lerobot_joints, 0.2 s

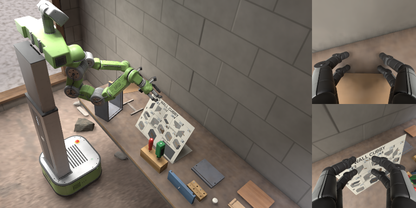R joints 51 -13 79 78 58 -124 120, 454 -552 1153, 62 -35 -71, -49 -87 0, 35, tips 18 -26 146, 18 26 146, -18 26 147, -18 -25 147. L joints -23 32 30 16 8 -44 105, 738 -68 826, 61 -22 -76, -34 -94 0, 71, tips 18 44 146, 18 -43 146, -18 -43 146, -18 43 146. Torso joints 724. Base. Camera -541 -1514 2340, 53 52 -67, 75 -66 8
{"right_j1.pos": 50.7, "right_j2.pos": -13.4, "right_j3.pos": 78.8, "right_j4.pos": 77.6, "right_j5.pos": 57.9, "right_j6.pos": -123.5, "right_j7.pos": 120.2, "right_grip.pos": 28, "right_thumb_x.pos": 18.0, "right_thumb_y.pos": -25.6, "right_thumb_z.pos": 146.5, "right_index_x.pos": 18.4, "right_index_y.pos": 25.6, "right_index_z.pos": 146.3, "right_middle_x.pos": -18.4, "right_middle_y.pos": 25.8, "right_middle_z.pos": 146.7, "right_ring_x.pos": -18.4, "right_ring_y.pos": -25.4, "right_ring_z.pos": 146.8, "left_j1.pos": -22.6, "left_j2.pos": 32.2, "left_j3.pos": 29.6, "left_j4.pos": 16.0, "left_j5.pos": 8.5, "left_j6.pos": -43.6, "left_j7.pos": 105.5, "left_grip.pos": 56, "left_thumb_x.pos": 18.0, "left_thumb_y.pos": 43.7, "left_thumb_z.pos": 146.4, "left_index_x.pos": 18.4, "left_index_y.pos": -43.3, "left_index_z.pos": 145.9, "left_middle_x.pos": -18.4, "left_middle_y.pos": -43.1, "left_middle_z.pos": 146.1, "left_ring_x.pos": -18.4, "left_ring_y.pos": 43.1, "left_ring_z.pos": 146.3, "t1.pos": 723.9, "forward.pos": 0.0, "left.pos": 0.0, "turn_left.pos": 0.0}

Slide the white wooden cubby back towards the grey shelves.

{"right_j1.pos": 50.7, "right_j2.pos": -13.4, "right_j3.pos": 78.8, "right_j4.pos": 77.7, "right_j5.pos": 58.0, "right_j6.pos": -123.6, "right_j7.pos": 120.2, "right_grip.pos": 28, "right_thumb_x.pos": 18.0, "right_thumb_y.pos": -24.8, "right_thumb_z.pos": 146.2, "right_index_x.pos": 18.4, "right_index_y.pos": 26.4, "right_index_z.pos": 146.4, "right_middle_x.pos": -18.4, "right_middle_y.pos": 25.7, "right_middle_z.pos": 146.7, "right_ring_x.pos": -18.4, "right_ring_y.pos": -25.0, "right_ring_z.pos": 146.7, "left_j1.pos": -23.0, "left_j2.pos": 26.2, "left_j3.pos": 34.9, "left_j4.pos": 17.9, "left_j5.pos": 7.7, "left_j6.pos": -45.4, "left_j7.pos": 108.0, "left_grip.pos": 56, "left_thumb_x.pos": 18.0, "left_thumb_y.pos": 43.8, "left_thumb_z.pos": 146.4, "left_index_x.pos": 18.4, "left_index_y.pos": -43.2, "left_index_z.pos": 145.8, "left_middle_x.pos": -18.4, "left_middle_y.pos": -43.4, "left_middle_z.pos": 146.1, "left_ring_x.pos": -18.4, "left_ring_y.pos": 42.9, "left_ring_z.pos": 146.3, "t1.pos": 723.8, "forward.pos": -0.1, "left.pos": -0.2, "turn_left.pos": 0.0}
